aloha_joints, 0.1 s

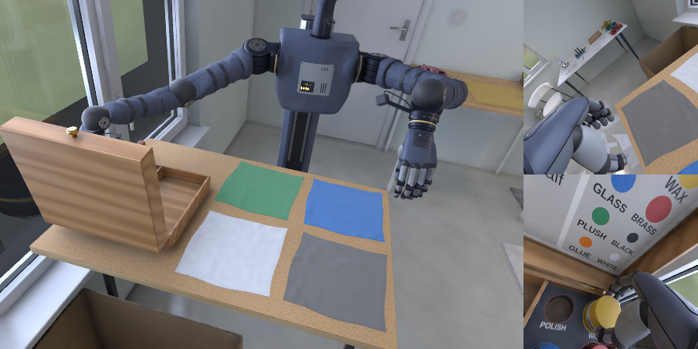R joints 66 46 -21 27 39 -58 -3, 647 -670 898, 0 0 -100, 87 -49 0, 47, tips 15 13 125, 24 75 126, 6 76 126, -10 43 56, -22 42 51. L joints 97 31 -80 70 74 -72 29, 702 160 1083, 0 0 -100, -98 21 0, 56, tips 15 -12 124, 21 -82 126, 4 -82 125, -12 -83 122, -28 -85 109. Torso joints 659. Base. Camera 1401 -193 1569, -81 2 -58, -4 99 9
[1.694, 0.534, -1.399, 1.228, 1.289, -1.256, 0.502, 0.58, 0.015, -0.012, 0.124, 0.021, -0.082, 0.126, 0.004, -0.082, 0.125, -0.012, -0.083, 0.122, -0.028, -0.085, 0.109, 1.149, 0.803, -0.360, 0.480, 0.675, -1.020, -0.053, 0.49, 0.015, 0.013, 0.125, 0.024, 0.075, 0.126, 0.006, 0.076, 0.126, -0.010, 0.043, 0.056, -0.022, 0.042, 0.051, 0.659, 0.000, 0.000, 0.000]

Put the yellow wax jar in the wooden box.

[1.694, 0.535, -1.399, 1.229, 1.289, -1.256, 0.502, 0.58, 0.015, -0.011, 0.124, 0.021, -0.082, 0.125, 0.004, -0.083, 0.125, -0.012, -0.083, 0.122, -0.027, -0.085, 0.109, 1.136, 0.803, -0.356, 0.481, 0.678, -1.011, -0.053, 0.33, 0.015, 0.029, 0.123, 0.023, 0.066, 0.124, 0.006, 0.067, 0.123, -0.010, 0.043, 0.055, -0.022, 0.042, 0.051, 0.659, 0.000, 0.000, 0.000]
